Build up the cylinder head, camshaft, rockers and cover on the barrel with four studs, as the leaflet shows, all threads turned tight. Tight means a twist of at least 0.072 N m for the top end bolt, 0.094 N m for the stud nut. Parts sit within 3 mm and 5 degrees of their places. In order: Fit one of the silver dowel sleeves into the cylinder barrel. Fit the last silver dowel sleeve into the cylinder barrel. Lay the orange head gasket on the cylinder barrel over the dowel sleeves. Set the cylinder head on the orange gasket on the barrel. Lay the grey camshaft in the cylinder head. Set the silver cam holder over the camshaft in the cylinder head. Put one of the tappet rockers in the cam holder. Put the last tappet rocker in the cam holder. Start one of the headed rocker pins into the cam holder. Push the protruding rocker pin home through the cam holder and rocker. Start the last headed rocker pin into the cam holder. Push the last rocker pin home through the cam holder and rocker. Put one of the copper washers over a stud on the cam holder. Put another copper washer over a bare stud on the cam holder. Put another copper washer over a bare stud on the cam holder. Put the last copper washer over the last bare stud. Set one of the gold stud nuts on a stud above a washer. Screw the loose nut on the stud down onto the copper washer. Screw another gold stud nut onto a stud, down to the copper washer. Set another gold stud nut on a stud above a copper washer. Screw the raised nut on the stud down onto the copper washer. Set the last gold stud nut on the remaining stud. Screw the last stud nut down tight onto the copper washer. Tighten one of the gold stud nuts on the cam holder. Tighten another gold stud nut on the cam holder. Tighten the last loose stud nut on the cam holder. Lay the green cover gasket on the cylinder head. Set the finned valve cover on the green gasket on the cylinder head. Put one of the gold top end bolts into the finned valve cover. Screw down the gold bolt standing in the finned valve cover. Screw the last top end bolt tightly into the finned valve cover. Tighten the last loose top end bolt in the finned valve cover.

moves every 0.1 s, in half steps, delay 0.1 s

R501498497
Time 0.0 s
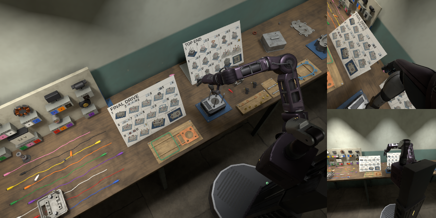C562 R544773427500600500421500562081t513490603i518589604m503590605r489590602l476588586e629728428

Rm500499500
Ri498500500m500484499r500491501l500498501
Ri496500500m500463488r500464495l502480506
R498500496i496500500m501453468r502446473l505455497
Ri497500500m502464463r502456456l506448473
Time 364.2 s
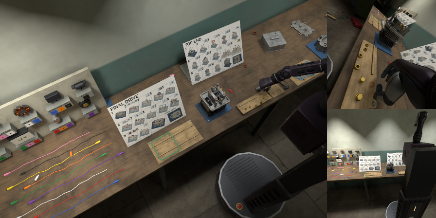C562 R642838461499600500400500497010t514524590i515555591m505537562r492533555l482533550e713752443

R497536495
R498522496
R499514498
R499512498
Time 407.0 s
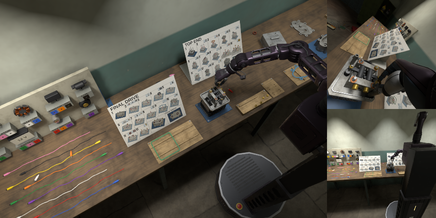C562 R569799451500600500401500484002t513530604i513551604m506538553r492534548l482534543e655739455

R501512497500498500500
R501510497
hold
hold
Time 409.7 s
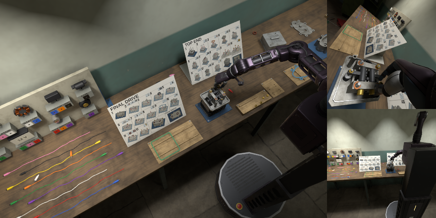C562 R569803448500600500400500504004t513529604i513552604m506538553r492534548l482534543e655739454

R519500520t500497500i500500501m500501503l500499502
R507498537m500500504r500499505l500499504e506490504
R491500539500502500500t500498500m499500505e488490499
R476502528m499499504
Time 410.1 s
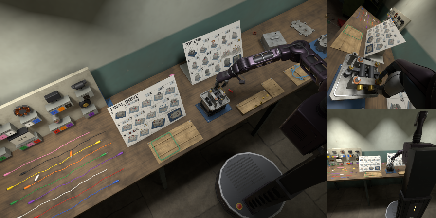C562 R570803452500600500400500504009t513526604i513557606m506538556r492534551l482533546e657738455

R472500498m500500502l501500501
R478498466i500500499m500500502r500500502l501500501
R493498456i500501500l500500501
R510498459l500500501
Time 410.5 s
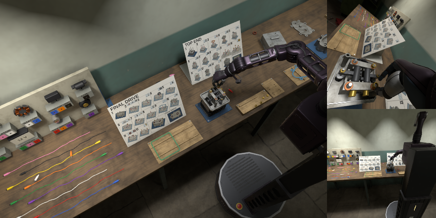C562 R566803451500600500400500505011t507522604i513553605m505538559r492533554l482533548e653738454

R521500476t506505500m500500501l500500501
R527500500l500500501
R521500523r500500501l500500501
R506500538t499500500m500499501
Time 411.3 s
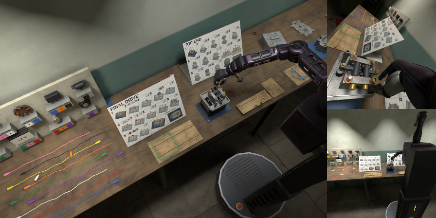C562 R568803454500600499400500504008t512525605i513554606m505537561r492533555l482533550e655738454

R493498456e490494498
R511498461t504502500e506492504
R519498477t507505500
R525500501
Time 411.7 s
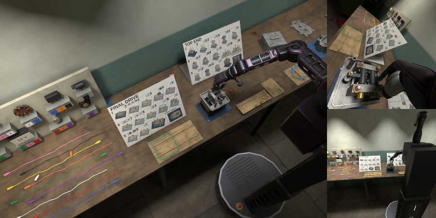C562 R568803447500600500400500504009t511524605i513554605m505537562r492533555l482533550e653738454

R520500521t501501500
R507500537
R491500539
R476500523t499500500
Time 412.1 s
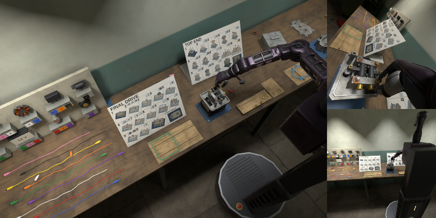C562 R570803452500600500400500504009t513525605i513557606m505537562r492533555l482533550e657737455

R472500494
R479498468
R493498456
R509498460
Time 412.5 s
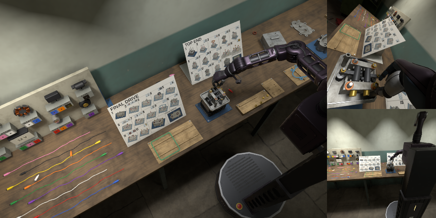C562 R566804451500600500400500505011t507522605i513554605m505537562r492533555l482533550e652738454

R521498476t507505499e517490507
R528500502t503503499e522488509
R521500523t501501500e519496506
R506500538e505498502
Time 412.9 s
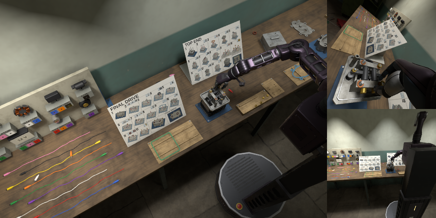C562 R571803448500600500400500504008t513526604i513554605m505537562r492533555l482533550e656736455

R491500539t499499500
R478502523
R472500494
R476498467
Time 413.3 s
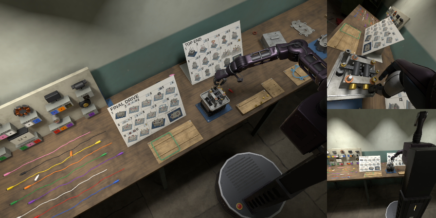C562 R568804454500600500400500504008t513525604i513554605m505537562r492533555l482533550e654736455

R493498456
R511498461
R521498476t506506500
R527500500
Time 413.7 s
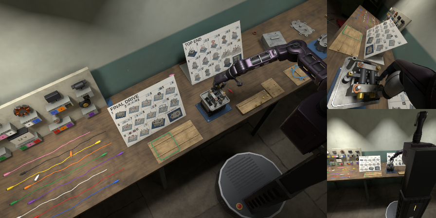C562 R568803447500600500400500504010t511523605i513554605m505537562r492533555l482533550e653737454

R520500521t501501500
R506500538
R489500539
R477500525
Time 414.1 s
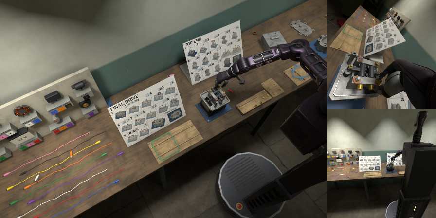C562 R570803452500600500400500504010t513525605i513557606m505537562r492533555l482533550e656736455

R472500494e471496492
R478500466
R493498456
R511498461
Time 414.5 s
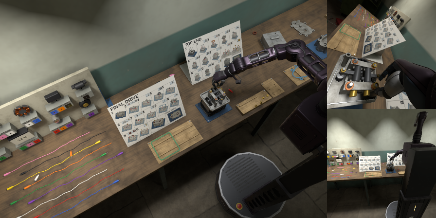C562 R566804451500600500400500505012t508521605i513554605m505537562r492533555l482533550e652736454

R520498478t506506499
R526500502t502503500
R520500521t500501500
R507498537
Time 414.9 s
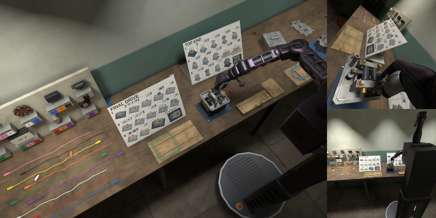C562 R570804448500600500400500504008t513525604i513554605m505537562r492533555l482533550e655736455

R491500539
R476500523
R470500495e469496491
R478498466
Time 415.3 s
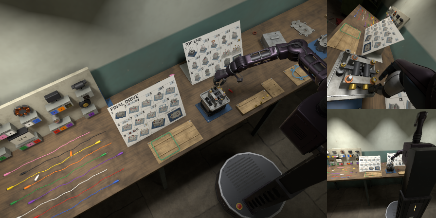C562 R568804454500600499400500504008t513525605i513554605m505537562r492533555l482533550e654736455

R493498456
R511498461
R521498476t507505499
R527500500
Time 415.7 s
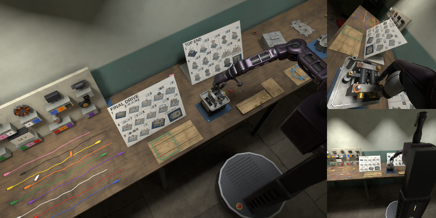C562 R568804447500600500400500504009t512524605i513554605m505537562r492533555l482533550e652735454

R520502521t501501500
R507500537t499500500
R491500539
R477502525
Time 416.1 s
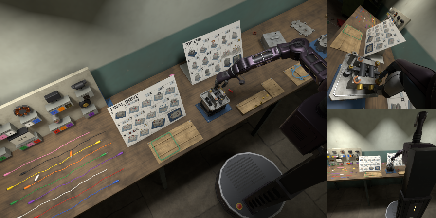C562 R570804452500600500400500504010t513525604i513557606m505537562r492533555l482533550e656735455

R470500495
R478498466
R494498458e495490498
R511498461
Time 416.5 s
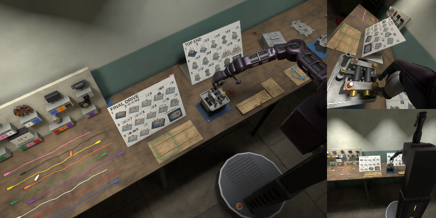C562 R566804451500600500400500505011t507522604i513554605m505537562r492533555l482533550e651736454

R521498476t506505500
R525500501
R520500521t501501500
R507500537
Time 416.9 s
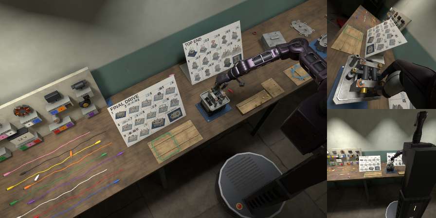C562 R570804448500600500400500504008t513525604i513554605m505537562r492533555l482533550e654734455

R491500539
R476500523
R473498505
R483498497
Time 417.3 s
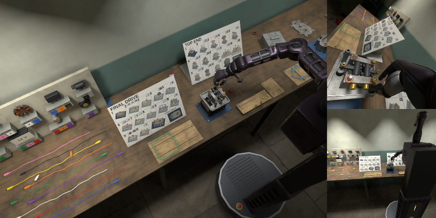C562 R568804454500600500400500504008t513525604i513554605m505537562r492533555l482533550e653735455

hold
hold
R501500497
R498500487
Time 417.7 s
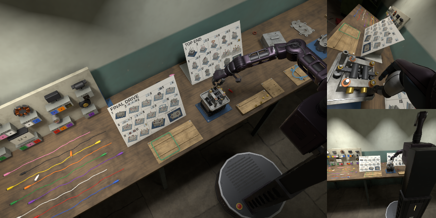C562 R566804454500600500400500504007t513525604i513554605m505537562r492533555l482533550e651735454

R493500468
R497498459e493490499
R510498459
R519498472t507504500
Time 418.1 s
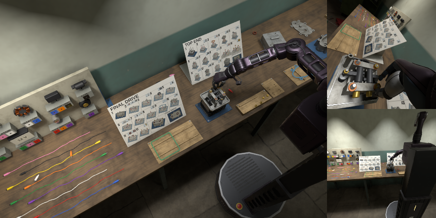C562 R567804449500600500400500505012t509521605i513554605m505537562r492533555l482533550e651734454

R527498500t503503500
R521500523t500501500
R506500538
R491500539
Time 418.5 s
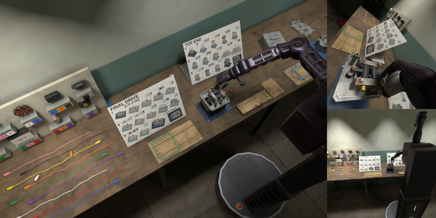C562 R571804449499600499400499504009t513525605i513556606m505537562r492533555l482533550e655733455

R477502525
R472500494
R478498466
R493498456e492490497
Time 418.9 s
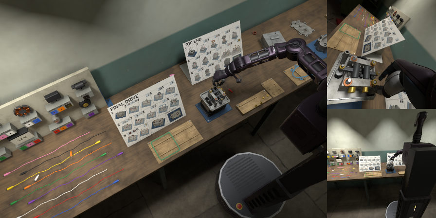C562 R566804453500600500400500505008t512525605i513554605m505537562r492533555l482533550e651734454

R509498461
R519498477t506505500
R527500500
R520500521t501501500
